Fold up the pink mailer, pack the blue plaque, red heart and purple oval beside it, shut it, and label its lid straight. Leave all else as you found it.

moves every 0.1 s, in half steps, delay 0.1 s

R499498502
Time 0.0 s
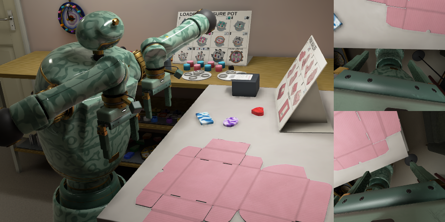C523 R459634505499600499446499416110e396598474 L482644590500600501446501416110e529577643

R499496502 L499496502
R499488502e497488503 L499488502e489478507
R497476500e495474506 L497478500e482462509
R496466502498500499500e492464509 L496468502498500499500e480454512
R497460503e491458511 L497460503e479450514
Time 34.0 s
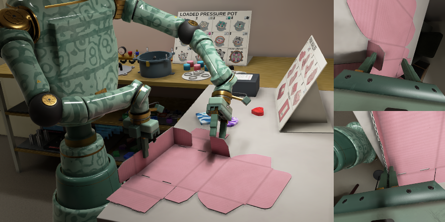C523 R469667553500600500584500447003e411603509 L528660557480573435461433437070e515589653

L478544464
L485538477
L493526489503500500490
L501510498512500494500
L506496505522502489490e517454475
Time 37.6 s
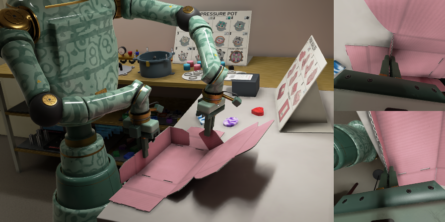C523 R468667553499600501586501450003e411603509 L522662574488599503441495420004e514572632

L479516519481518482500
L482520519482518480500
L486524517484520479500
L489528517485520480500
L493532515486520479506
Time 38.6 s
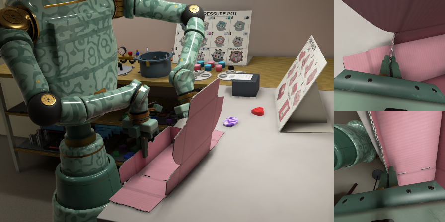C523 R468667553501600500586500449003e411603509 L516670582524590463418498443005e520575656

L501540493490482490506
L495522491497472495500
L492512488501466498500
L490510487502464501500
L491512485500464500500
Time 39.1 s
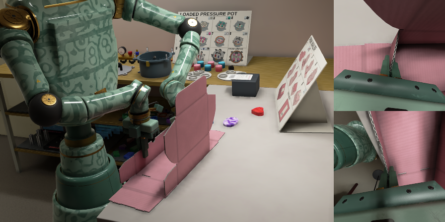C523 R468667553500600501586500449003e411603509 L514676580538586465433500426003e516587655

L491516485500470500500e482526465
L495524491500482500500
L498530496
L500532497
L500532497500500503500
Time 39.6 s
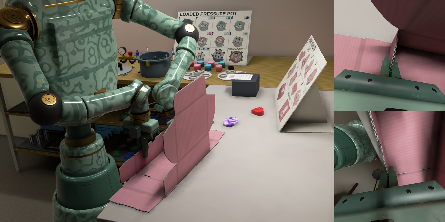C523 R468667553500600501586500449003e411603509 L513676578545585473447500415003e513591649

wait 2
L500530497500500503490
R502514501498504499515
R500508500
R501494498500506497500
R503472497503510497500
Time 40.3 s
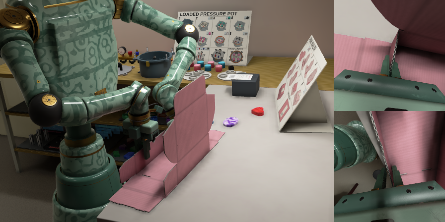C523 R468668554500600500586500448018e411603509 L513676578545585473448500415003e513591649

R503458497505516497500
R498440496508524494500
R486430489512530492482 L500528497
R462452474513534490500
R442486463513534490500
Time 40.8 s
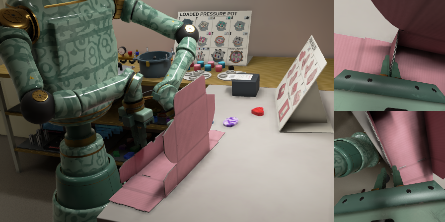C523 R466654553506600506575499434006e407598503 L513676578545585473448500415002e513591649

R439520458513534493500
R449546458513534493500
R464566465513534490500
R478576467513532490500
R496574461512532492500
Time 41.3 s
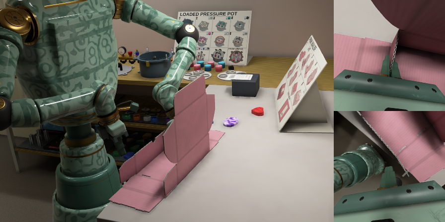C523 R452661543519597514549503413000e381599496 L513676578545585473448500415002e513591649

R512564453512534492500
R531538456512534502500
R543514463511532514500
R553502473510530519500
R557500484509530520500
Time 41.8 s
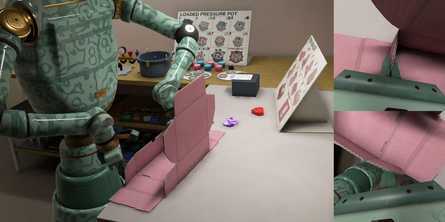C523 R455674534525595518523512404000e378602498 L513676578545585473448501415002e513591649

R557500497509532520500
R555500511508532519500
R551500523505532519500
R546502532505532519500
R536502542506532521500
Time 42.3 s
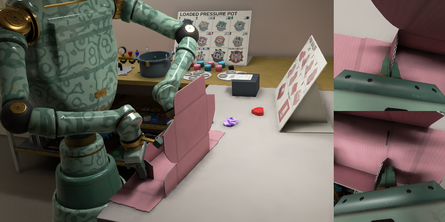C523 R470673534511597521487522403000e396604503 L513676578545585473448501415002e513591649

R523502547505532522500
R511502550504532521500
R504502549502530520500
R497502539500522516500
R494502523500514510500
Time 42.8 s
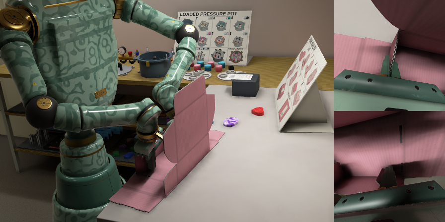C523 R475673547498597523455519413000e410605510 L513676578545585473448501415002e513591649

R495502509501508506500
hold
hold
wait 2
R504502498
R507504498
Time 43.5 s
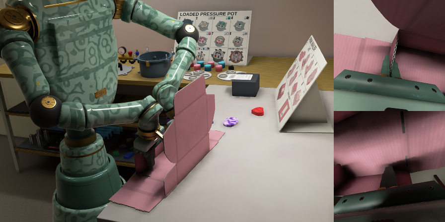C523 R474673550495597523448517416000e411605511 L513676578545585473448500415002e513591649

hold
hold
hold
hold
R504500495503500500500
R510496482507502495500
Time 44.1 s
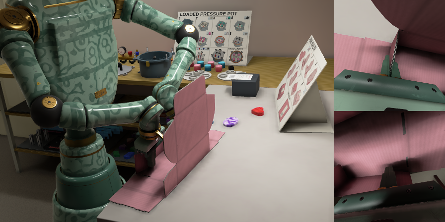C523 R474674550495597523448517416000e411605511 L513676578545585473448500415002e513591649

R517490463512502489500
R528482443517502483500
R535476428522504476500
R530474419524506473500
R520474416524506473500
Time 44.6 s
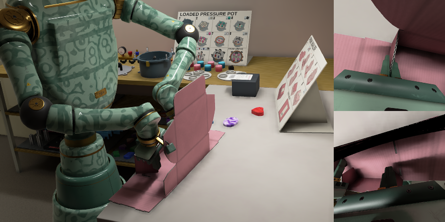C523 R481669537510592537450537421000e406604507 L513676578545585473448500415002e513591649

R503478417521504474500
R486482419521504474500
R477482417522504476500
R480482417519504480500
R508488417511502486500
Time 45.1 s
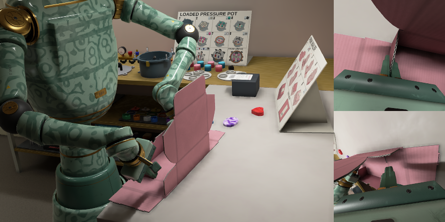C523 R478662514532578554459563434000e393603501 L513676578545585473448500415002e513591649

R542496423
R569508453
R578518486
R556530530
R525540561497502503500
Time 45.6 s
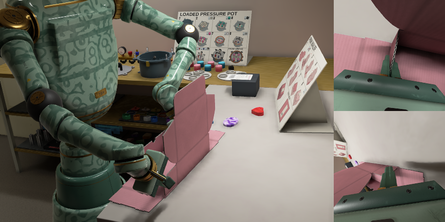C523 R491663502536574557462568437000e412599506 L513676578545585473448501415002e513591649

R490536556493506499500
R465522536487510497500
R457520534481510498500
R466526542478508498500
R478526549478508498500
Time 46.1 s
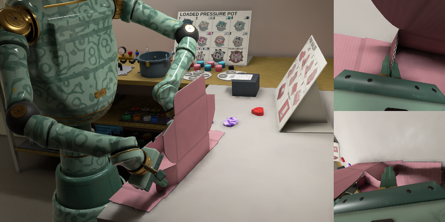C523 R485670515541579545458561432000e397606505 L513676578545585473448500415002e513591649

R490522554478510498500
R503516557478508498500
R516508554477508500500
R531504548476508498500
R543502542477508497500
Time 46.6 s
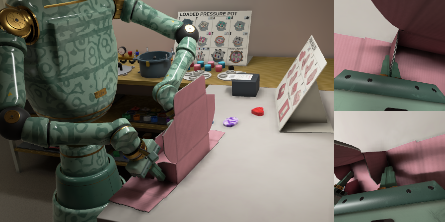C523 R485674530546586524453546424000e389610506 L513676578545585473448500415002e513591649

R554502529474508497500
R561500516474506497500
R553500504478504498500
R537502496484504497500
R519502495
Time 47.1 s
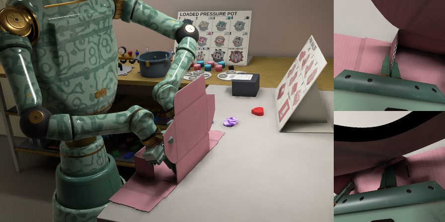C523 R498674536550587502450530419000e400615515 L513676578545585473448500415002e513591649

R509500495
R497490497503500500500
R479476504507498498500
R454460512511498496500
R437444511515498497500
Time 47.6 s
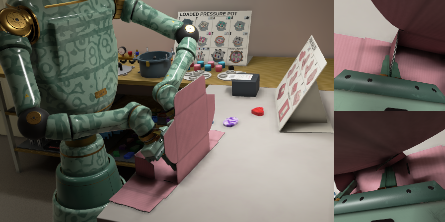C523 R495669538551586503451532419000e399615515 L513676578545585473448500414002e513591649

R435442491518496497500
R441448465518496497500
R452458438518496497500
R463468421518496497500
R465480413518496497500
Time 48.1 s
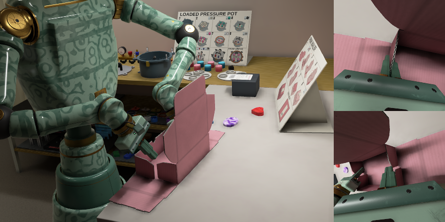C523 R478655530554582518454546424000e380607502 L513676578545585473448500415002e513591649

R464488411518496497500
R461496412518496497500
R461500412518496497500
R460504413518496497500
R462502417518498497500
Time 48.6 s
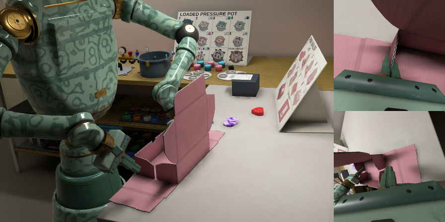C523 R467653506556576533459560432000e367596495 L513676578545585473448500415002e513591649

R471502435513498497500
R481502456508498499500
R493502477
hold
R503502500500500500500
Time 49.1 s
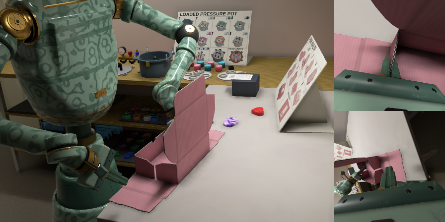C523 R461653493556572541461567437000e365594494 L513676578545585473448500415002e513591649

hold
hold
L500528497491502508500
L501528498479502514500
L501528498472502519500
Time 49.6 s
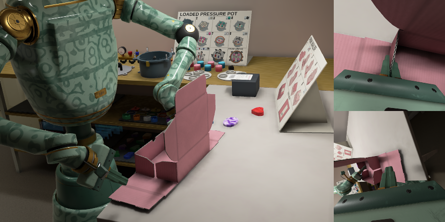C523 R461653493557572541461567437000e365594495 L513676578542585469448495415002e513591650

R504504498 L501528498472502519500
R512508502500498500500 L501528498473502517500
R520512511500496500500 L501526498476502517500e495512535
R533516535 L501526498484502510500
R543520558502500501510 L501528498496502505500
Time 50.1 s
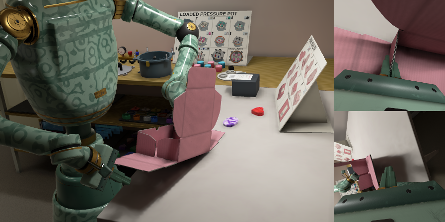C523 R463655496556572541462567436000e366595495 L513676578530581449451467419002e514592663

R539508557 L501528496512502494500
R528492541503500500518 L499530494526502487500
R525486533 L499530494531502484500
R523488535504500498524 L498530496531502484500e490508436
R525492539505500497500 L498530496526502487500
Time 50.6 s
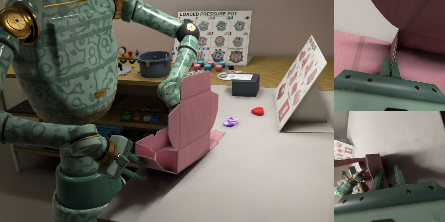C523 R472654509556571543462568437043e371598496 L513676578539585463448487415002e514592657

R528496541505500497523 L500528497519502492500
R532502544505500497500 L500528497510502498500
R532510546504500498492
R532504549
R532492549502500501507 L500528500500502503500
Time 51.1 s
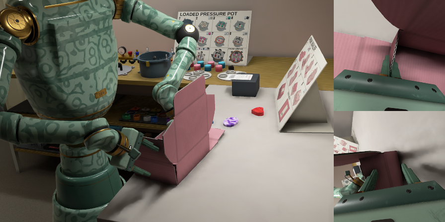C523 R479654521558567546464571440067e375602498 L513676578545585473448500415002e513591649

R532498544500500500500
R527512540497500500509
R523526532493500505500
R518534525487500510500
R511538514480502509500
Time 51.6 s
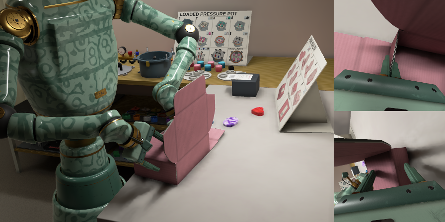C523 R485656532557570543462568437080e382606501 L513676578545585473448500415002e513591649

R506538508475506505493
R502534501469506506500
R500528497467506509494
R500526497466506511500
R500528497466504511491
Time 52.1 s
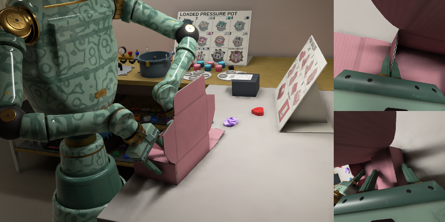C523 R486664534554582519455547424067e387609504 L513676578545585473448500415002e513591649

R500528497466504511500
R499528494467504509486
R498524490467504509500
R498522493468502508487
R496518489470500509500
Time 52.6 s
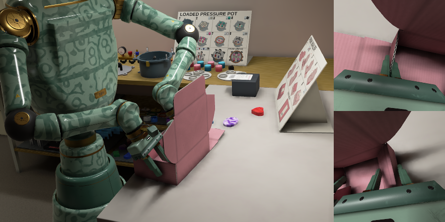C523 R485669532547588489449517416035e393613510 L513676578545585473448500415002e513591649

R496516492477500507490
R496512489493500499490
R498512490511500493490
R498512490503500500490
R498514493486500511490
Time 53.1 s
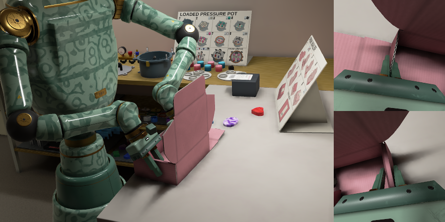C523 R484670531548585481449510414023e393615512 L513676578545585473448500415002e513591649

R498514493484500513490 L500528500
R498516493492500509490
hold
hold
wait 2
R499512494497500507513
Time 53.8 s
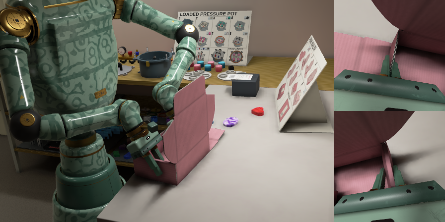C523 R485670531546586476449503414023e394615513 L513676578545585473448500415002e513591649

R500510497498500506500
R503506497497502503500
R501514496496502505493
R499512492497500503500
R497502487499500502492
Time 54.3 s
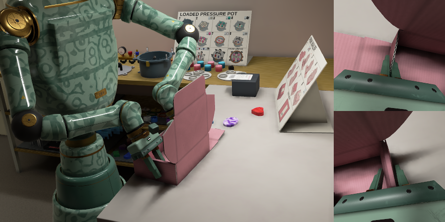C523 R484672531544586474449501414029e395616514 L513676578545585473448500415002e513591649

R494496485
R492492481497500503490
R494494482497500503490
R497498485495500503490
R499502489495502503490
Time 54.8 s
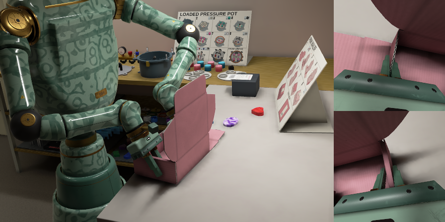C523 R484670531545586476449502414020e394615513 L513676578544585471448498415002e513591650

R499506492
hold
R499504492
hold
hold
R499504492501500498500e498492493
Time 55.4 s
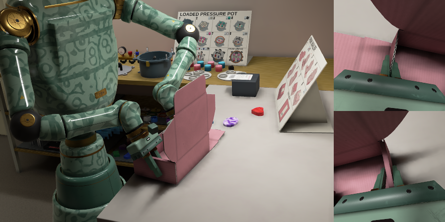C523 R484671531545586476449503414019e394615513 L513676578544585472448499415002e513591649

R501504493508500496500
R501500493512500494500
R502500494513500493500
R504498495508502494500
R503496497
